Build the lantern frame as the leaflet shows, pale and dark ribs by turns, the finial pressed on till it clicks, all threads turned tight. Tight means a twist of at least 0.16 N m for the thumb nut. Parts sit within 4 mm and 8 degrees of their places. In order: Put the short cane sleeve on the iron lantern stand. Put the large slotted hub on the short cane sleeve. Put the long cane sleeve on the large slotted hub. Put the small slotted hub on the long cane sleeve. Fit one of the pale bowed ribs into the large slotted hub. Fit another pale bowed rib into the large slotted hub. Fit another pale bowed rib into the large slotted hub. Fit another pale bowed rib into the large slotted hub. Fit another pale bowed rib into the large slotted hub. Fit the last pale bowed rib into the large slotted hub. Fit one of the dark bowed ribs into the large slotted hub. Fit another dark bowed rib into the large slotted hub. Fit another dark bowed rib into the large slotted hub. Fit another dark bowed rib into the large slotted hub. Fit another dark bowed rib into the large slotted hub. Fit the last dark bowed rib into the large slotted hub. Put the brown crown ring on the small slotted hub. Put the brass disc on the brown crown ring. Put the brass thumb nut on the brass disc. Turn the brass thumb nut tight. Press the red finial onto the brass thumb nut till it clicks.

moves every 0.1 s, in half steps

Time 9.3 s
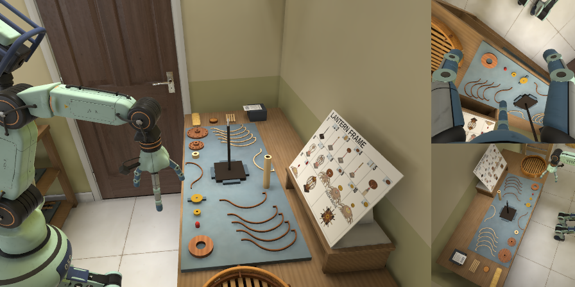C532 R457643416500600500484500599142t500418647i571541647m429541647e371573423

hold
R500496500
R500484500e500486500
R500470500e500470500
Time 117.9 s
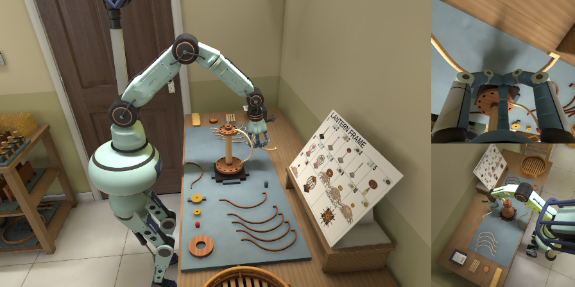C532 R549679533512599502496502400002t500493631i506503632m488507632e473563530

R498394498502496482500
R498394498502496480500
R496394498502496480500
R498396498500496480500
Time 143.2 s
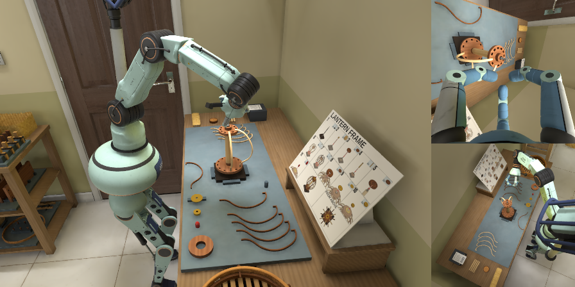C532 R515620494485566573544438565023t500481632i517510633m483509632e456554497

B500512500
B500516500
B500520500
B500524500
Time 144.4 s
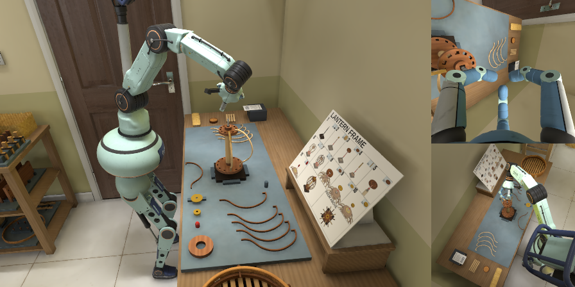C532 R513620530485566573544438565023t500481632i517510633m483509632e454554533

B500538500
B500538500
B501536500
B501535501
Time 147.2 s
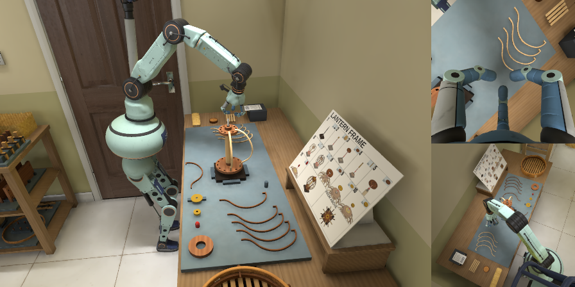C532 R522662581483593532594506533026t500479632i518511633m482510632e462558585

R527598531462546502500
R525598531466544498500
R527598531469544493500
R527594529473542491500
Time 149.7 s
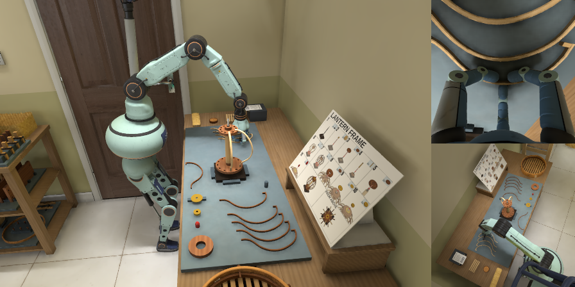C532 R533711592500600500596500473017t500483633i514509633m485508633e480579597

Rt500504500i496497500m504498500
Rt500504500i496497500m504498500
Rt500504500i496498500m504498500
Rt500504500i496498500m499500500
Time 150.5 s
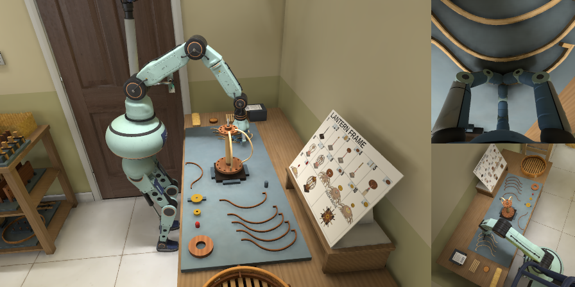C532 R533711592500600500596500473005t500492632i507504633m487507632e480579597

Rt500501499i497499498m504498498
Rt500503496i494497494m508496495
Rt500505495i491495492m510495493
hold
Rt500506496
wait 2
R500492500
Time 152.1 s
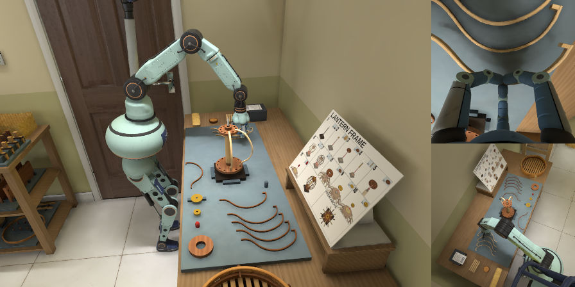C532 R533700592500600500596500473003t500492632i507504632m488506632e475571597

hold
hold
B500497500
B500491500
B499483500
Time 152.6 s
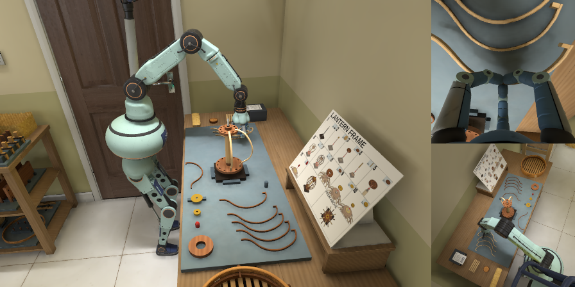C532 R533700591500600500596500473003t500492632i507504632m488506632e475571596

B499476500
B499474499
B500476499
B500482500
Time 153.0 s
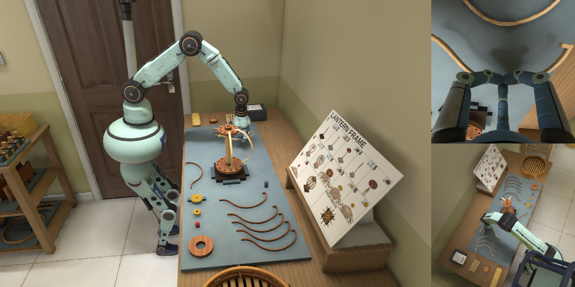C532 R533700580500600500596500473003t500492632i507504632m488506632e476571585

R500500502 B500491500
hold
hold
hold
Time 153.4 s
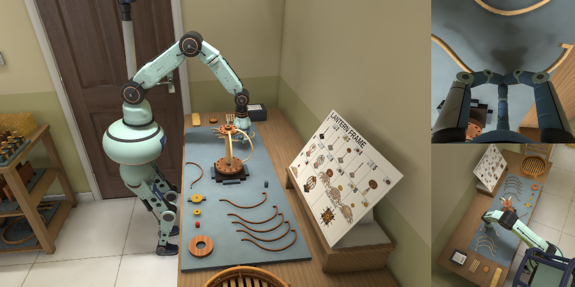C532 R533700577500600500596500473003t500492632i507504632m488506632e476571583

hold
hold
hold
hold
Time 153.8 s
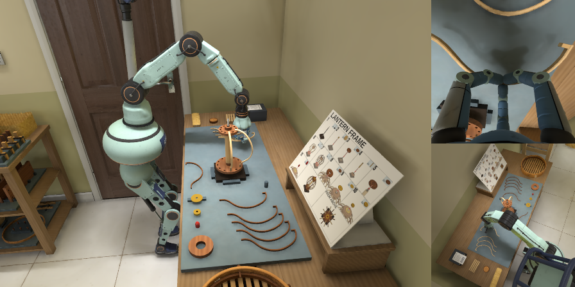C532 R533700577500600500596500473003t500492632i507504632m488506632e476571583

R488486497500504500500
R473468493500510500500
R454448487500518500500
R440434484500522498500
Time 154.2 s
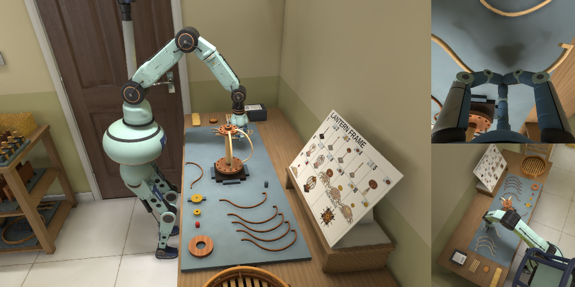C532 R528694576501600500594500466003t500492632i507504632m488506632e471565582

R434424481502526498500
R429420479502528498500
R428420482500528496500
R428420482499528494500
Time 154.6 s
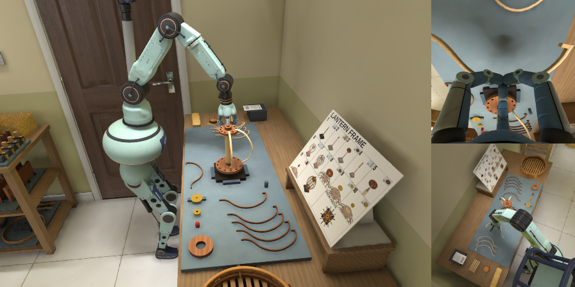C532 R515679572504600501587497450003t500492632i507504632m488506632e453549582

R428418482499530490500
R427418480499530488500
R429422473499532488500
R430426465501536488500
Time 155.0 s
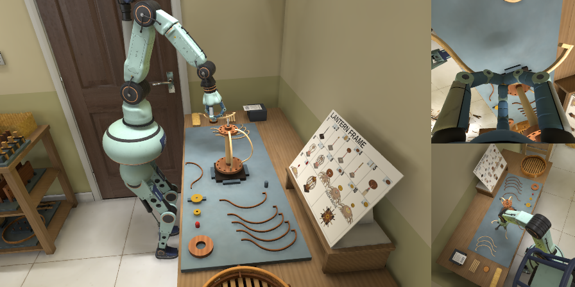C532 R498659566514599498570489430003t500492632i507504632m488506632e428536584

R427440453499542488500
R423456442499546490500
R426472429499552492500
R429486421500554496500
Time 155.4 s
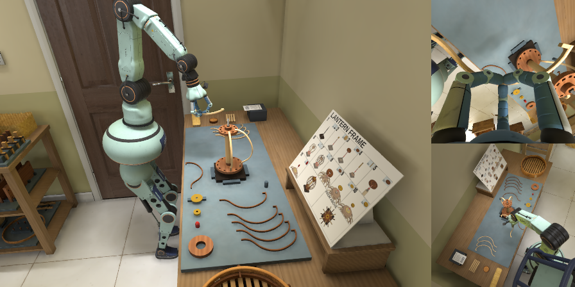C532 R482648554521597492541484410003t500492632i507504632m488506632e409532589

R435498414502556500500
R442506410502556500500
R450518405502556504500
R458532406505556506500
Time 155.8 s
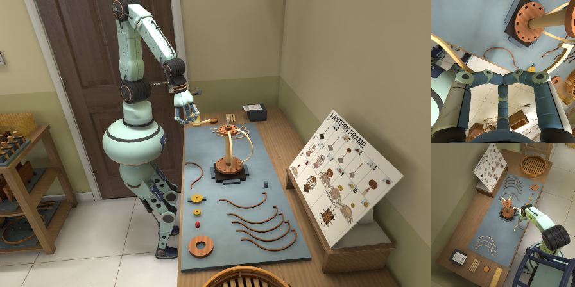C532 R471649537518597487507486401003t500492632i507504632m488506632e410532588

R466550411509552507500
R473566414511546509500
R483576419511540511500
R490580421511538509500
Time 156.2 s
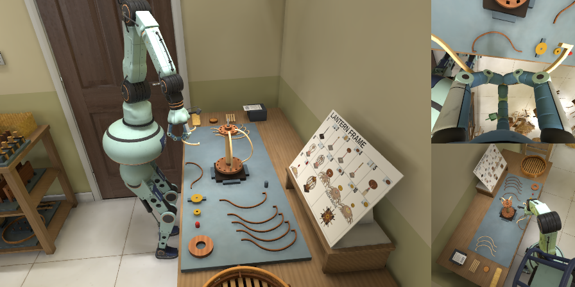C532 R463663517507599491468494405003t500492632i507504632m489506632e424537571

R492582424511536507500
R492584424509534507500
R494584424507532505500
R494582424504532504500
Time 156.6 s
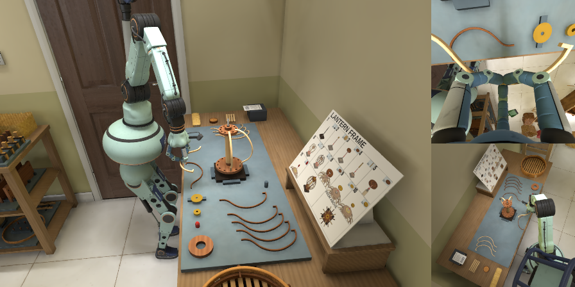C532 R462680501501600498445499416003t500492632i507504632m489506632e435548549

R492582424502532502500
R492582424502530500500
R492582426500530500500
R493576432498528500500
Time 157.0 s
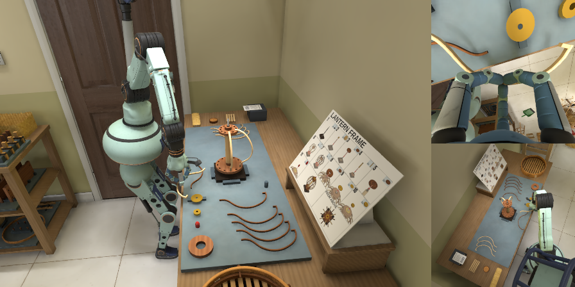C532 R460698485500600501427500431003t500492632i507504632m489506632e440563531

R495558448498520500500
R496538466498512498500
R498522482498506498500
R499510492
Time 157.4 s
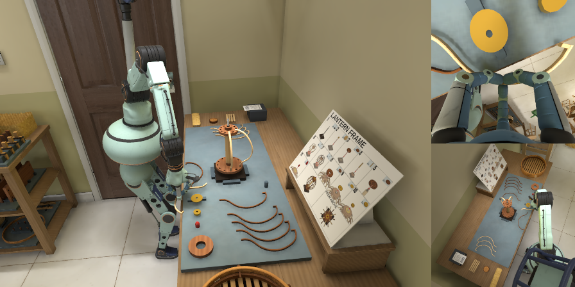C532 R459707477500600500420500439003t500492632i507504632m489506632e441572523

R500502498498502500500
hold
hold
R500510500499498494500
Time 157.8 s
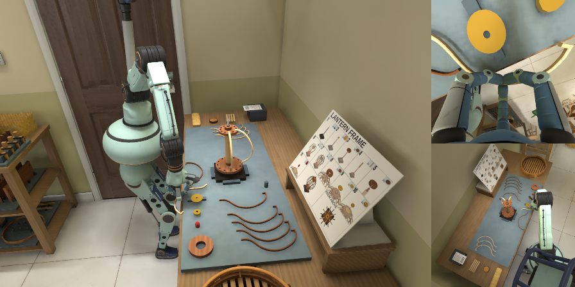C532 R459707477500600499420500440003t500492632i507504632m489506632e441572523

R500518498497496488500
R498518498
R498516498498498496500
R500510500
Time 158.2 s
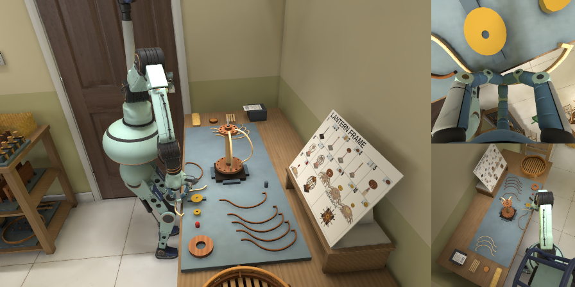C532 R459711477505600498421503438003t500492632i507504632m489506632e440574521

R500504500t500504497i493496495m506497496
Rt500501499i498499499m502499499
Rt500499500i501501500m499500500
Rt500497500i503502500m497502500
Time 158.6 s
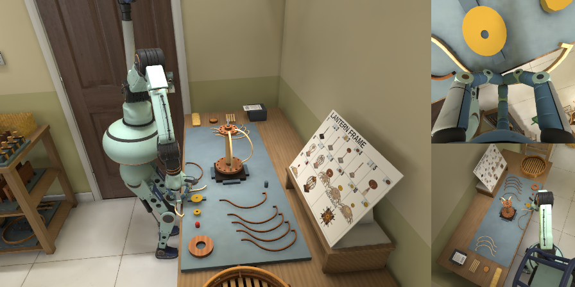C532 R459711477506600498421503438004t500492632i507504632m488507632e440574521

Rt500494500i505503500m496503500
Rt500487500i511507500m491506500
Rt500490500i509505500m493504500
Rt500492501i506504501m498501501
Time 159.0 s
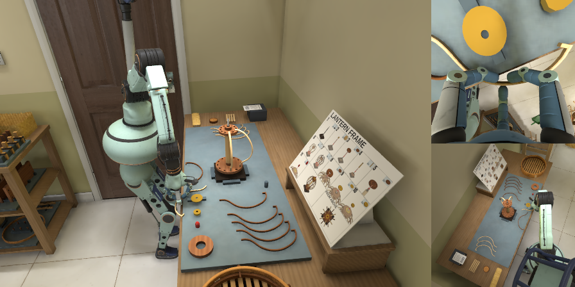C532 R459711477506600498421503438019t500483632i514508632m482510632e440574521

hold
Rt500499501
Rt500500501
hold
hold
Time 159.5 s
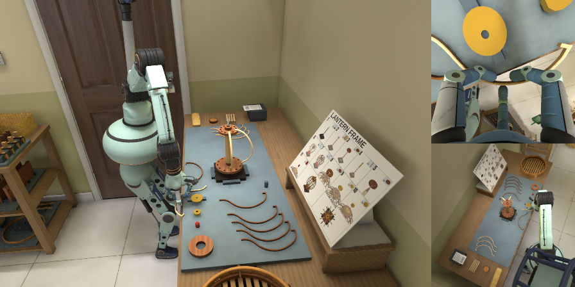C532 R459711477506600498421503438025t500479632i518510633m482510633e440574521

R500484500
R496466496504498498500
R488462485519494486500
R483470472533488474500
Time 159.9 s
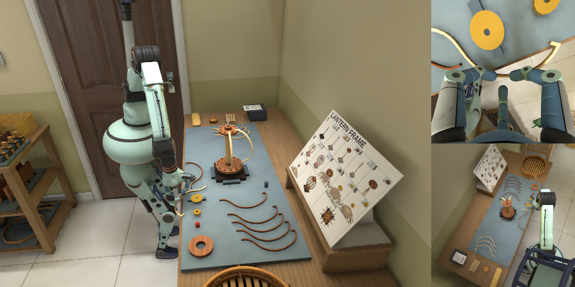C532 R458705475512599507424514437025t500479633i518510633m482510633e436572521

R482480464538484458500
R482486466534484446500
R483490470528486439500
R483492472519488436500
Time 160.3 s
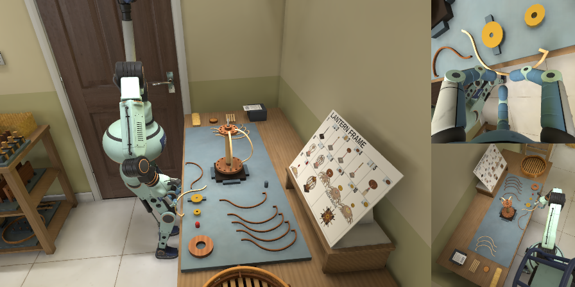C532 R455701469546583532445554437025t500479633i518511633m482510633e423582509

R485492471511490432500
R485494475503492431500
R486496477497494432500
R486496479491496433500
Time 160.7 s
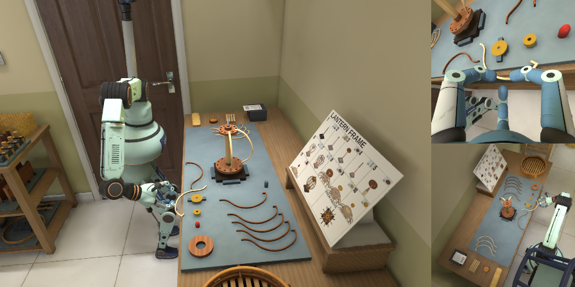C532 R453699464577552537481573435025t500479633i518511633m482510633e409598499

R488498479487498433500
R488498481481500434500
R490498483477502438500
R490500485476504442500
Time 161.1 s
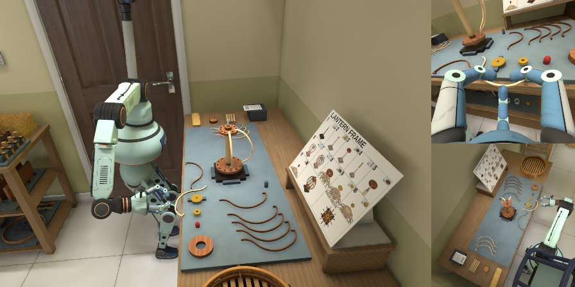C532 R451697460593517532514564425025t500479633i518511633m482510633e400616495

R493500487479504454500
R493500491482504466500
R498500496488502479500
R500502498495502490500
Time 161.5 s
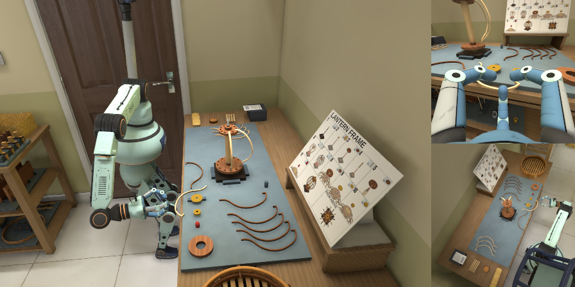C532 R450696458595500530525551418025t500479633i518511633m482510633e398628494

hold
hold
hold
R500516500
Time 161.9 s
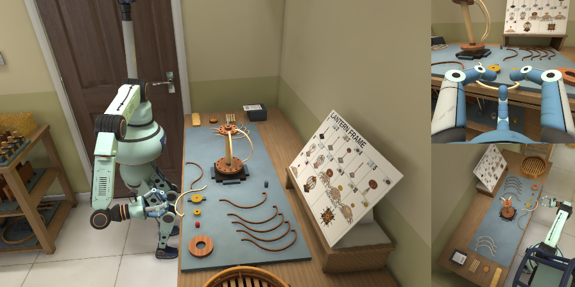C532 R450697458596500529525551418025t500479633i518511633m482510633e398629494

R500534500
R502548502500500498500
R506552503
R517540506
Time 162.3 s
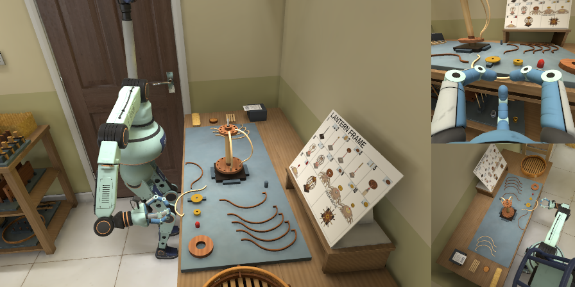C532 R451707458596499530526551418025t500479633i518511633m482510633e398639495

R527522509
R531508509
R527502507
R517500504
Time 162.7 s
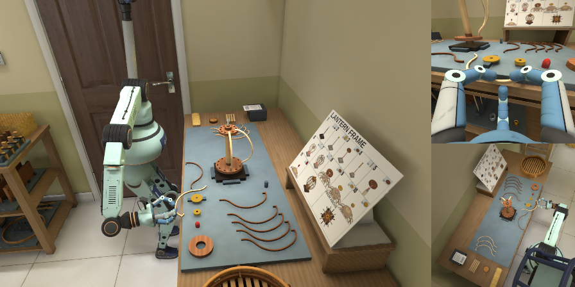C532 R457708460596499529526551418025t500479633i518511633m482510633e401641496

hold
R502500502
hold
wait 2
Rt500505500i495497500m505497500
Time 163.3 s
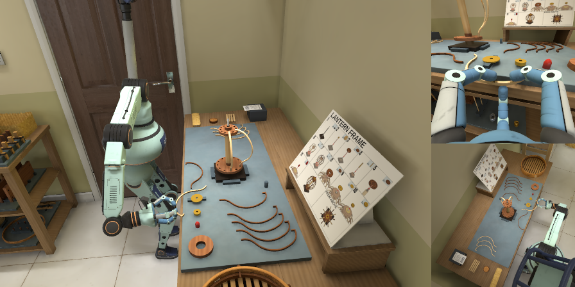C532 R458708460596499529526551418025t500479633i518511633m482510633e402640496

hold
Rt500505500
Rt500504500i495497500m505497500
Rt500504500i495497500m505497500
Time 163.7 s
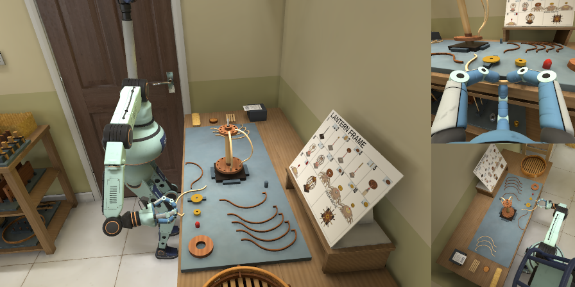C532 R458708460596499529526551418014t500485633i513508633m487507633e402640496

Rt500504500m501500500
Rt500500499i498499498m503499498
Rt500500498i498500497m504498496
Rm505497496
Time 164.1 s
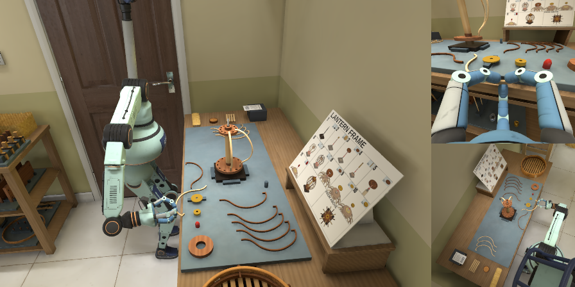C532 R458708460596499529526551418010t500487632i511505632m487507633e402640496

Ri498500498m503498497
Rm503498498
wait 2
Rt500502499i496499498m506497497
Rt500505497i493497495m509495494
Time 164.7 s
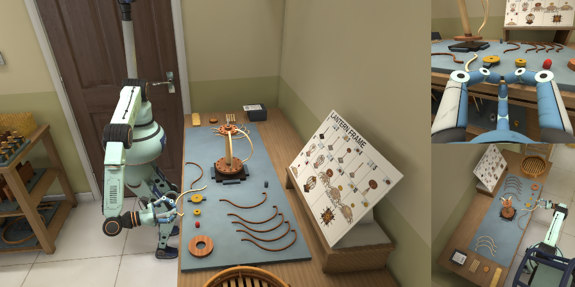C532 R458708460596499529526551418009t500487631i510505631m488507633e402640496

Ri492497495
Rm509495494
Ri494499497
hold
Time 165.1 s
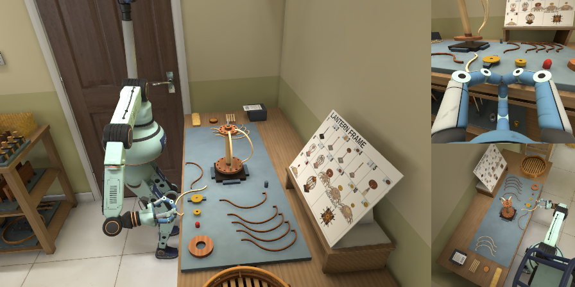C532 R458708460596499529526551418006t500489630i508502630m488506632e402640496

R500498500m509495493
R502488500
R504474500
R514456501500498502500
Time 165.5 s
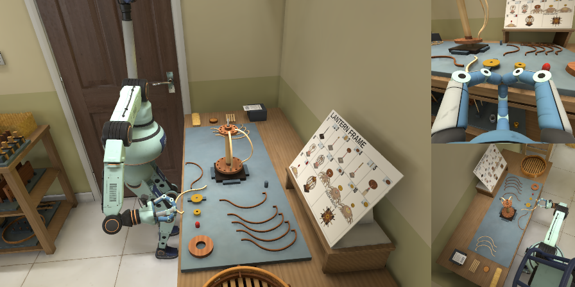C532 R458704460596499529525551418006t500489630i509502630m488506632e402637495

R525440505504496504500
R536428518515484512500
R544422532525472524500
R549418541530466535500
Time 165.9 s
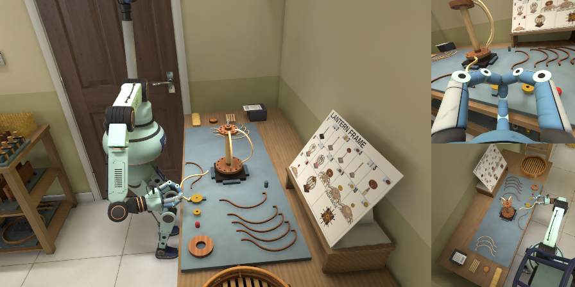C532 R467689466590506542529564429006t500489630i509502630m489506632e409621495

R551418545531464543500
R553416547525464548500i494501497m509495494
R553416547519466550500
R553416547516470553500
